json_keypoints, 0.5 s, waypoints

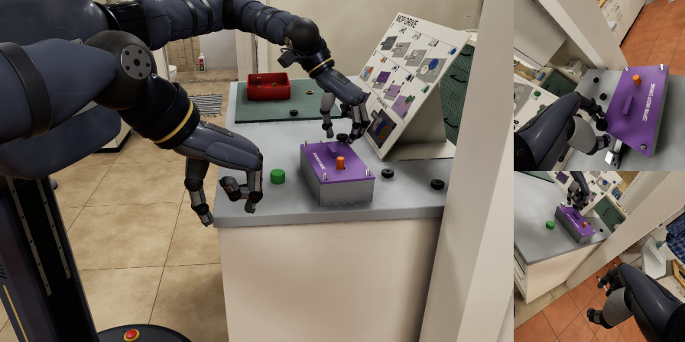R 451 -107 1006, 0 0 -100, 69 72 0, 27, tips 15 17 124, 15 75 125, 6 43 74, -10 41 66, -21 39 59. L 516 320 951, -1 0 -100, -98 20 1, 32, tips 15 -23 125, 23 -71 126, 6 -70 125, -10 -40 64, -21 -39 59. Base. Camera 656 -509 1286, -34 83 -45, 93 36 -4
{"right": {"points": [450.7, -106.4, 1126.1, 434.8, -123.4, 1006.1, 467.2, -89.7, 1006.1], "thumb": [15.3, 17.5, 124.4], "index": [15.2, 75.4, 125.2], "middle": [6.5, 43.1, 73.7], "ring": [-9.8, 40.6, 65.6], "little": [-21.5, 39.3, 59.4]}, "left": {"points": [517.3, 319.8, 1071.4, 490.6, 324.8, 951.7, 542.0, 314.6, 951.2], "thumb": [14.8, -23.0, 124.6], "index": [23.5, -70.6, 125.9], "middle": [6.0, -70.1, 125.5], "ring": [-10.1, -40.1, 64.4], "little": [-21.3, -39.1, 59.4]}, "base": [0.0, 0.0, 0.000]}

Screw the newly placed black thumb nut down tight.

{"right": {"points": [451.2, -106.6, 1125.9, 435.3, -123.5, 1005.9, 467.6, -89.9, 1005.9], "thumb": [15.2, 17.6, 124.4], "index": [15.2, 75.2, 125.2], "middle": [6.5, 43.4, 73.5], "little": [-21.1, 38.5, 58.9]}, "left": {"points": [519.4, 318.8, 1072.1, 500.7, 299.7, 952.2, 537.1, 337.3, 952.0], "thumb": [14.9, -23.1, 124.7], "middle": [6.0, -69.9, 125.4], "ring": [-10.1, -40.1, 65.8], "little": [-20.9, -39.2, 59.9]}}
